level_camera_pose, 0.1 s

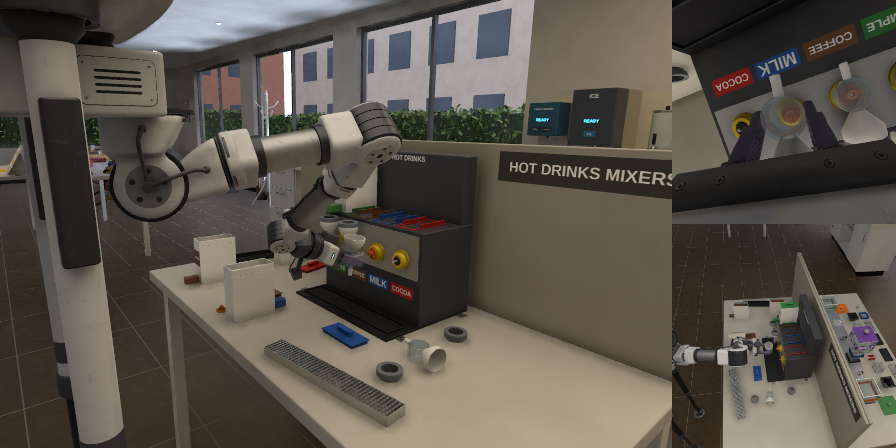R 43 339 1122, 75 40 53, -54 -11 84, 45. Base. Camera 1246, 0 21 98, 100 0 0
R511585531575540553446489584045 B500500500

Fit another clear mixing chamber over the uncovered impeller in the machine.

R514584533575535556440500580035
